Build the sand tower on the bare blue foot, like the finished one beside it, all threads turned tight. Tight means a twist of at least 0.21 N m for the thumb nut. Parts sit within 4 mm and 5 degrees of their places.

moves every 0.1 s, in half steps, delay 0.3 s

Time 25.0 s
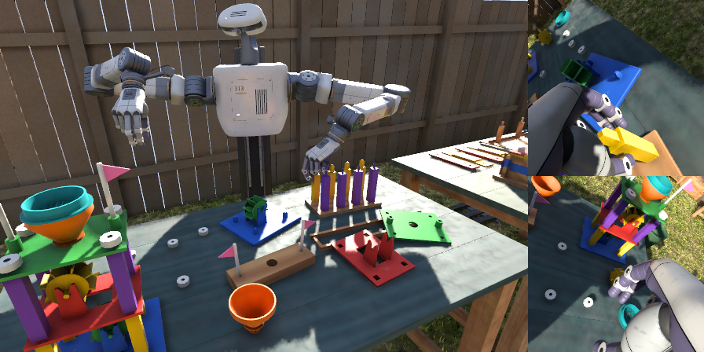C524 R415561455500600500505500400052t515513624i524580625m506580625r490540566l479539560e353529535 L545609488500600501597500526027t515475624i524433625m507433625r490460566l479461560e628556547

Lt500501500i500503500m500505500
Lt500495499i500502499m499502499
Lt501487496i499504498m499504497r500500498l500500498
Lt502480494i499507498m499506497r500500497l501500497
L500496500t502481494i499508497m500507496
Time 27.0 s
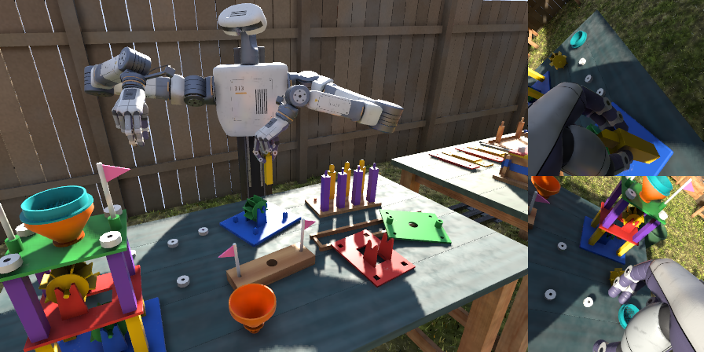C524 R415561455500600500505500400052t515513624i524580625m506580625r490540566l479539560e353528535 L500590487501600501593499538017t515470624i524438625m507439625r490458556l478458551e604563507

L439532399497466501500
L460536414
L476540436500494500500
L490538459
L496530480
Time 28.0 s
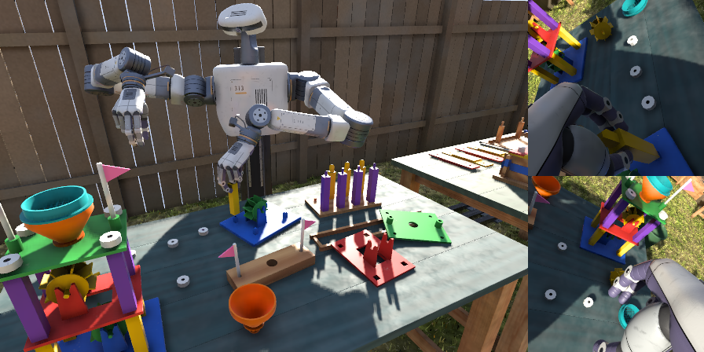C524 R415561455500600500505500400052t515513624i524580625m506580625r490540566l479539560e353528536 L476601457500600500573500569017t515471624i523438625m506439625r490457556l478458551e574568489

L500514500500504500500
L500520500
L500522500
L500522500
L500522500
L500518500
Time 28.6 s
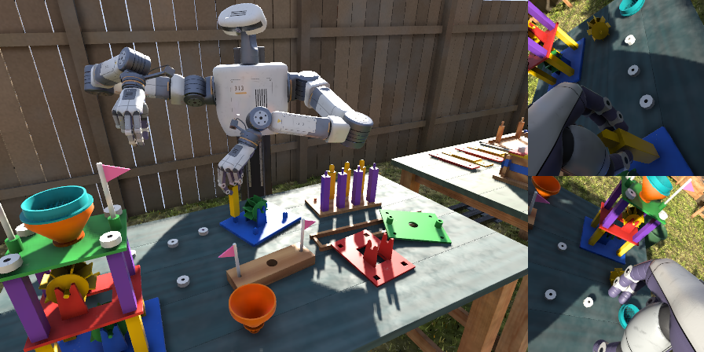C524 R415561455500600500505500400052t515513624i524580625m506580625r490540566l479539560e353528536 L476603457500600500574500567017t515471624i523438625m506439625r490457556l478458551e574569489

L500514500
L500510500
L500506500
hold
hold
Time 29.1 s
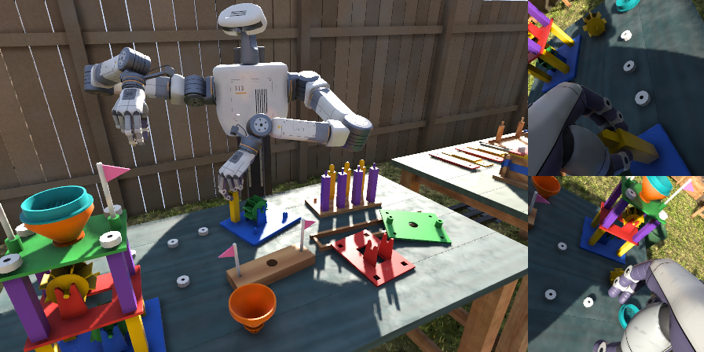C524 R415561455500600500505500400052t515513624i524580625m506580625r490540566l479539560e353528536 L476608457500600500574500567017t515471624i523438625m506439625r490457556l478458551e574572490

Lt501486496i499507498m500507497
L500498500t500495499i500502499m500502499
L500494500t500501500i500499500m500499500
L500488500t500503500i500497500m500497500
L500468500t500505500i500495500m500495500
L502446501t500512500i500487500m500486500r500502504l500502504
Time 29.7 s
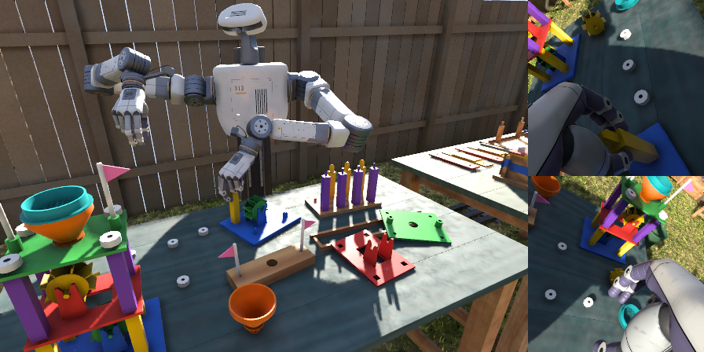C524 R415561455500600500505500400052t515513624i524580625m506580625r490540566l479539560e353528536 L476609457500600500574500567019t515471624i524438625m506438625r490457556l478458551e574572490

L515422507500504500500t500509500i500489500m500488500l500501503e514454490
L533412514500506500500r500502507l501502506
L569418528500510500500t500501500m500498500r500500504l501500503
L600436541502514501500r500500504l500500503
L623456550502518501500l500500502
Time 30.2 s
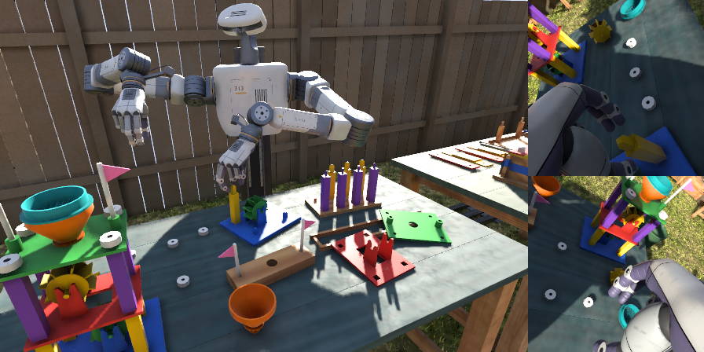C524 R414561455500600500505500400052t515513624i524580625m506580625r490540566l479539560e353528536 L477597458500600500575500566042t515482624i524425625m506425625r490459559l478460554e575567489

L630468555500520500500r500500502
L631480557500522500500r500500502
L631486557501522498500l501500501
L631494557503522499500r500501501
L632498555503522499500
